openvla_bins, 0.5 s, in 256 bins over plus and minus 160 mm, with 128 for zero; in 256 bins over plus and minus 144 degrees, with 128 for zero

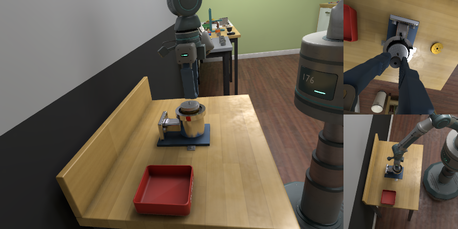R 63 -67 647, 13 88 45, 24 -47 85, 25. Base. Camera 389, -14 -88 -45

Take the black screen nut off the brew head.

182 144 116 134 167 148 0 128 128 128
